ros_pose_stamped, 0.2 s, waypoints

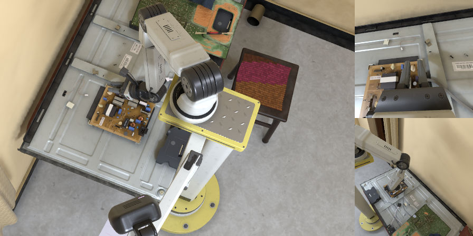R 394 -126 95, 85 0 -53, 0 -100 0, 15. Camera 136 647 1963, 0 -37 -93, -93 -34 14
pose: {position: {x: 0.3940, y: -0.1264, z: 0.0950}, orientation: {x: 0.874, y: 0.000, z: 0.485, w: 0.001}}
gripper: {position: 0.0147}

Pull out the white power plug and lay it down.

pose: {position: {x: 0.3738, y: -0.1378, z: 0.0889}, orientation: {x: 0.871, y: -0.015, z: 0.491, w: 0.008}}
